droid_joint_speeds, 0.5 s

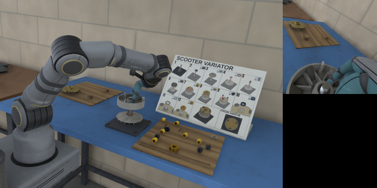R joints 103 34 71 92 11 77 -60, 373 -194 117, -18 34 -92, 87 50 1, 16, tips 12 19 104, 12 57 106, 6 38 52. Torso joints 443. Base. Camera -437 -614 456, 86 40 -32, 45 -89 9

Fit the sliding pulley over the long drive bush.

[-0.02, 0.06, -0.06, 0.10, -0.04, -0.13, -0.06, 0.99, 0.000, 0.000, 0.000, 0.000, 0.000, 0.000, 0.000, 0.000, 0.000, 0.000, 0.000, 0.000, 0.000]
